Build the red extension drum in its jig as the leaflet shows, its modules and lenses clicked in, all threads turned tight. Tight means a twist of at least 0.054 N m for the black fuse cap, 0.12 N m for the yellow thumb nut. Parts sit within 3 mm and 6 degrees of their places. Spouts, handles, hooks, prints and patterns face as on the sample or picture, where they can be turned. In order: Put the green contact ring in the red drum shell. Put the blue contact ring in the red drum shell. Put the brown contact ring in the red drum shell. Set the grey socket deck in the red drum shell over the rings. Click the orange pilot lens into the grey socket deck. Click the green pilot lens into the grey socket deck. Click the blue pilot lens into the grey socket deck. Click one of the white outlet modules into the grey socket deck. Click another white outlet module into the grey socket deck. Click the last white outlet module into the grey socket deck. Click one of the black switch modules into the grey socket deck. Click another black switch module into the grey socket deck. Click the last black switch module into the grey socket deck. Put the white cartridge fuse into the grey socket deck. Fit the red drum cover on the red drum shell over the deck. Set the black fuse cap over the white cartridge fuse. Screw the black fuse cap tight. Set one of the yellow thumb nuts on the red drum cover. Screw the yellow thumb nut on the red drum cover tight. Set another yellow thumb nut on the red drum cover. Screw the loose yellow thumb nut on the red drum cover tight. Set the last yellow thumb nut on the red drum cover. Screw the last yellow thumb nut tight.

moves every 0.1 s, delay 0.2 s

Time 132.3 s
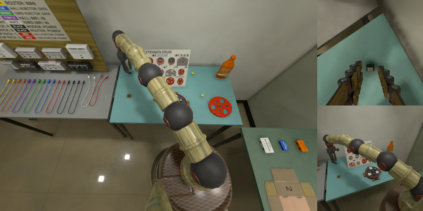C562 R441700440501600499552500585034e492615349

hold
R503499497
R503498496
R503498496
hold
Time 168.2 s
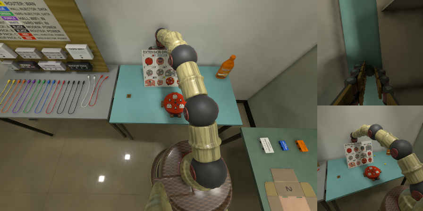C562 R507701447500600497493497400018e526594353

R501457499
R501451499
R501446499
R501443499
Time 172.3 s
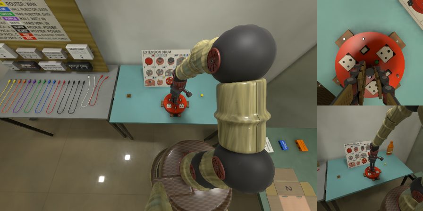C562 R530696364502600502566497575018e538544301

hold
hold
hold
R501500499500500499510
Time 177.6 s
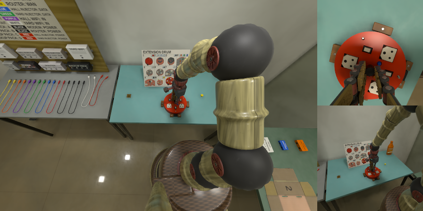C562 R530698364500600500522500402018e538545303

R500499499500561500500
R500499499500560500510
R501499499500550500500
R501499499500537500500
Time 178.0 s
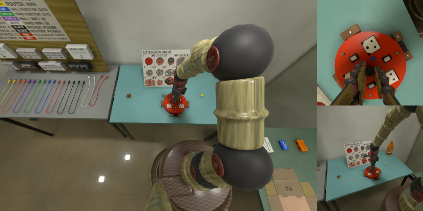C562 R530698364500600500441500419018e538545302

R501499499500521500500
hold
hold
R501498499500500500500
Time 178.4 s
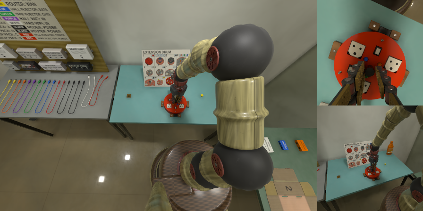C562 R530698364500600500408500462028e538545303

hold
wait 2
R500499500500476500500
R500499500500451500500
R501499499500438500500
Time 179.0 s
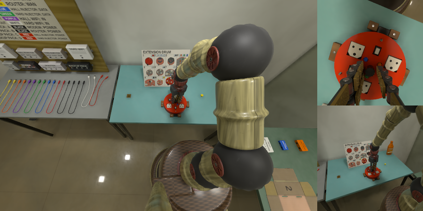C562 R530698364500600500408500461028e538545303

R501498499500438500500
R501498499500437500500
R501498499499437500500
R501499499499437500500
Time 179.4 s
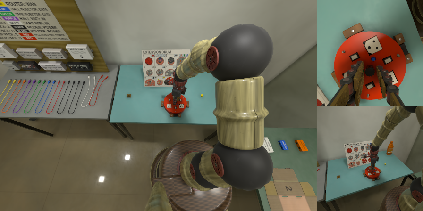C562 R530698364501600500468500405028e538545303

R501499500500438500500
R501498500500438501500
R501498499499437500500
R501498499499437500500
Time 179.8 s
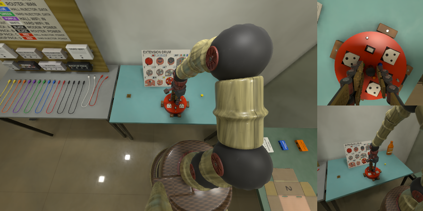C562 R530698364501600500552500415028e538545303

R501499499500437500500
R501498499500438501500
R501498499500438500500
R501498499500438500500
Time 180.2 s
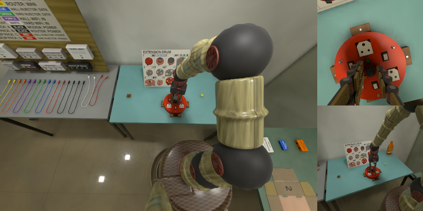C562 R530698364500600500599500486028e538545303

R501499499500437500500
R501499499499437500500
R501499499499437500500
R500498500500438500500
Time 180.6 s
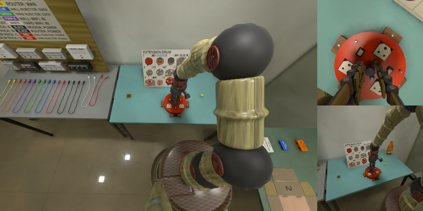C562 R530698364500600500574500567028e538544303

R500498500500438500500
R501498499500437500500
R501499499500437500500
R501499499500437501500
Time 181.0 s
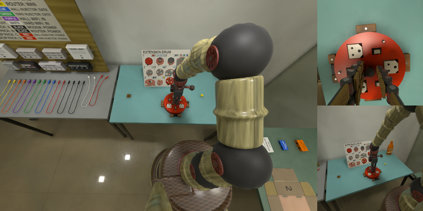C562 R530698364501600499497501600028e538544303

R501498499500438500500
R501498499500438500500
R500498500500441500485
R501499499500458500500
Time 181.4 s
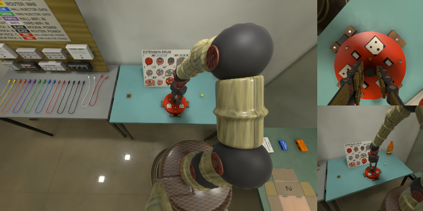C562 R530698364501600500421501561028e538544303

hold
R501498499500515500500
R501498500500543500500
R501498500500558500500
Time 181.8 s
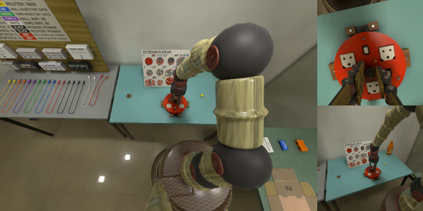C562 R530698364501600500402501519021e538544303

R501498499500561500500
R501498499501561500500
R500498499501561500490
R500498499501561500500
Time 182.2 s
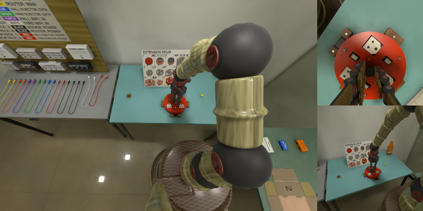C562 R530698364501600499444501583019e538544303

R501499499500561500500
R501499499500561500500
R501499500501561500500
R501498499501561500500
